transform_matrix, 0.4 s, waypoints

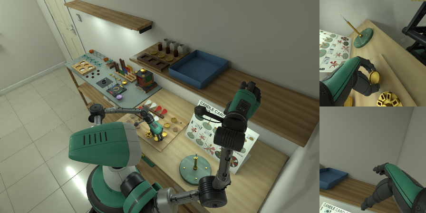R 465 -303 676, 63 44 -64, 73 -5 68, 96, tips 15 -12 123, 21 106 124, 4 106 125, -13 107 122, -28 104 102. L 416 166 33, 0 0 -100, -9 100 0, 39, tips 15 -20 124, 24 -73 125, 6 -74 125, -10 -40 60, -21 -40 54. Base. Camera -23 -514 1133, 43 58 -70, 75 -66 -9
right matrix: -0.274 0.728 0.628 0.465 0.895 -0.045 0.443 -0.303 0.351 0.684 -0.639 0.676; gripper: 0.096; thumb: 0.015 -0.012 0.123; index: 0.021 0.106 0.124; middle: 0.004 0.106 0.125; ring: -0.013 0.107 0.122; little: -0.028 0.104 0.102
left matrix: -0.996 -0.086 0.004 0.416 -0.086 0.996 0.005 0.166 -0.004 0.004 -1.000 0.033; gripper: 0.039; thumb: 0.015 -0.020 0.124; index: 0.024 -0.073 0.125; middle: 0.006 -0.074 0.125; ring: -0.010 -0.040 0.060; little: -0.021 -0.040 0.054
base: 0.000 0.000 0.000

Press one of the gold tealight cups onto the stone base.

left matrix: -0.996 -0.091 0.004 0.419 -0.091 0.996 0.004 0.155 -0.004 0.004 -1.000 0.052; gripper: 0.024; thumb: 0.016 -0.036 0.121; index: 0.023 -0.065 0.124; middle: 0.006 -0.066 0.123; ring: -0.010 -0.041 0.057; little: -0.021 -0.041 0.052
